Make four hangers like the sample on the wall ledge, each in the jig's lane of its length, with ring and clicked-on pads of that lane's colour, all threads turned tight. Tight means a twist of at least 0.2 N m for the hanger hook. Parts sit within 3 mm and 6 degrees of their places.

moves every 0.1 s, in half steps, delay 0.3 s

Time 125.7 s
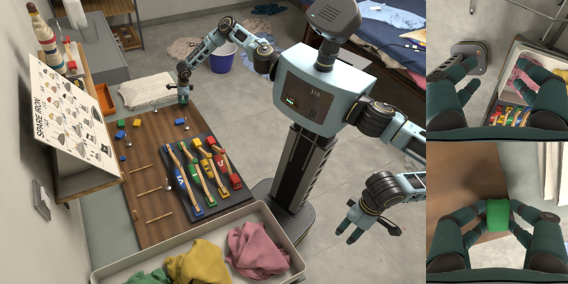C548 R464760561491600505486494599027t518480630i519523631m481523631r481479630e527655568 L609698344500600500426500433054t518535631i519465631m481466631r481535631e681656366

R509404404500540500500e516486505
R509434373500552500500
R510460357500560500500
R511478348498564499500
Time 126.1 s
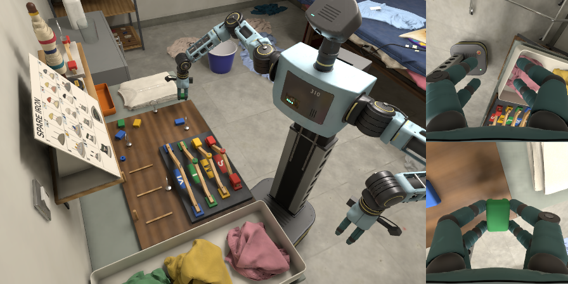C548 R465745556491599505492494600027t518480630i519523631m481523631r481479630e533653570 L609698345500600500426500433054t518535631i519465631m481466631r481535631e681656366

R512484347498564499500
R512486347498564499500t500524489i500460478m500461477
R512486347498564499500
R512486347498564499500
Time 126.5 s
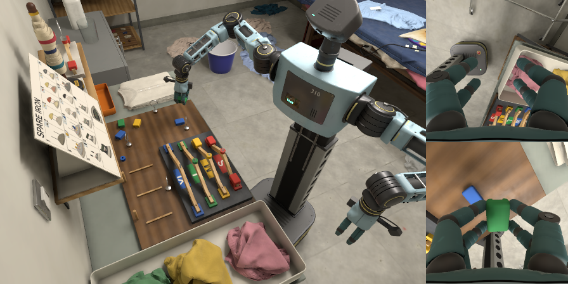C548 R466736533493599508526494596027t518480630i519523631m481523631r481479630e528652568 L609698344500600500426500433054t518535631i519465631m481466631r481535631e681656366

R513486348500564500500
R513490348500566500500
R513498352500564500500
R511528374498554499500e434524406
